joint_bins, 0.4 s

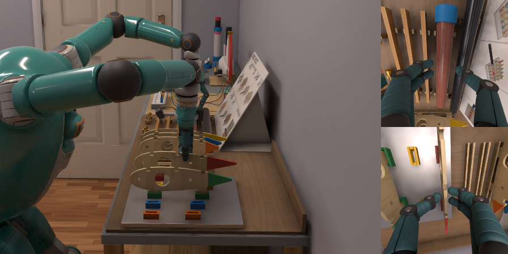R joints 125 65 -89 107 108 -75 -24, 490 -111 102, -1 13 -99, 1 99 13, 12, tips 0 -14 145, 12 14 147, -12 15 146. L joints 132 96 -109 97 -74 78 24, 507 422 95, 3 0 -100, 100 1 3, 42, tips 0 30 146, 12 -29 147, -12 -29 147. Torso joints 377. Base. Camera 504 -1585 628, 0 96 -29, 100 0 1

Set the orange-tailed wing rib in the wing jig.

130 128 130 127 130 125 128 31 128 128 128 128 128 128 128 128 128 128 128 128 128 128 128 128 86 128 128 128 128 128 128 128 128 128 128 128 128 128
